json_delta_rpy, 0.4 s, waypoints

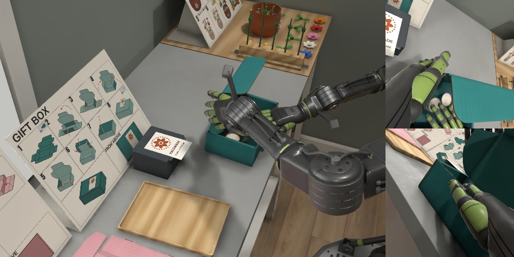R 470 3 2, 37 31 -88, 66 58 48, 28, tips 56 104 74, 27 140 99, 4 153 102, -18 144 98, -40 123 85. L 547 91 203, -16 -94 -30, -84 -3 54, 28, tips 55 -104 74, 27 -140 101, 4 -153 102, -18 -145 97, -39 -125 82. Base. Camera 265 1055 948, 30 -70 -65, -91 -41 1

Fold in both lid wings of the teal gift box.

{"right": {"position": {"x": -1.6, "y": -1.7, "z": -12.2}, "rotation": {"roll": -1.1, "pitch": 1.5, "yaw": -0.3}, "thumb": {"thumb_x": -1.3, "thumb_y": 0.2, "thumb_z": 1.0}, "index": {"index_x": 0.1, "index_y": 0.9, "index_z": -0.4}, "middle": {"middle_x": 0.0, "middle_y": -1.0, "middle_z": 1.0}, "ring": {"ring_x": -1.3, "ring_y": -0.4, "ring_z": 0.5}, "little": {"little_x": 0.1, "little_y": 0.0, "little_z": 0.0}}, "left": {"position": {"x": 14.8, "y": -20.7, "z": -5.0}, "rotation": {"roll": 2.8, "pitch": 5.8, "yaw": 16.2}, "thumb": {"thumb_x": -0.4, "thumb_y": 0.3, "thumb_z": 0.0}, "index": {"index_x": 0.3, "index_y": -2.9, "index_z": -3.8}, "middle": {"middle_x": 0.1, "middle_y": 0.2, "middle_z": 0.1}, "ring": {"ring_x": -0.1, "ring_y": 0.0, "ring_z": 0.0}, "little": {"little_x": -1.2, "little_y": 2.9, "little_z": 3.4}}, "base": {"forward": -0.8, "left": -0.5, "turn_left": 0.0}}
